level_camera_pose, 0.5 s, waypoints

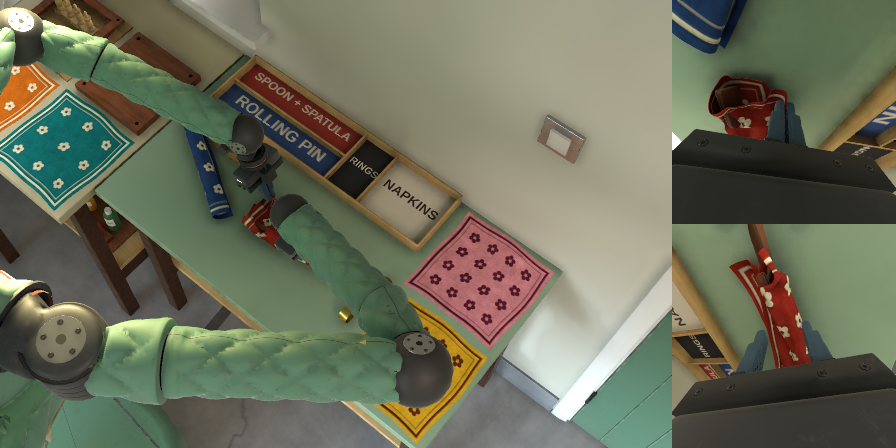R -59 1724 862, 13 98 16, -63 21 -75, 48. L -155 1766 1020, 20 97 -17, 64 0 76, 2. Base. Camera 1809, 0 88 47, 100 0 0
R485931466513598516437521425048 L461942505520597483564500576002 B500500500

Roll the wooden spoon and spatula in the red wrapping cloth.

R486935466509599513445516418048 L461941505520597484564500576001
